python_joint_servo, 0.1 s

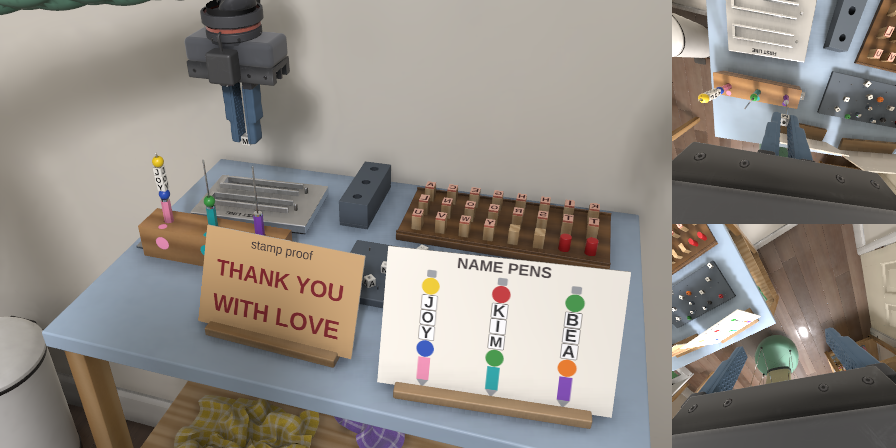R joints 121 50 -96 103 -67 102 -125, 717 -255 328, 0 0 -100, 0 -100 0, 110. L joints 122 55 -113 105 -72 89 -123, 750 327 198, 1 0 -100, 19 -98 0, 11. Torso joints 486. Camera 154 -184 553, 71 46 -54, 52 -85 -3
right.servo_j([2.105, 0.868, -1.683, 1.799, -1.172, 1.777, -2.189])
right.gripper.move(0.110)
left.servo_j([2.131, 0.954, -1.967, 1.824, -1.258, 1.551, -2.144])
left.gripper.move(0.011)
torso.move(0.486)

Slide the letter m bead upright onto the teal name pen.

right.servo_j([2.105, 0.868, -1.683, 1.798, -1.172, 1.777, -2.189])
left.servo_j([2.155, 1.029, -1.986, 1.846, -1.269, 1.580, -2.176])
left.gripper.move(0.000)
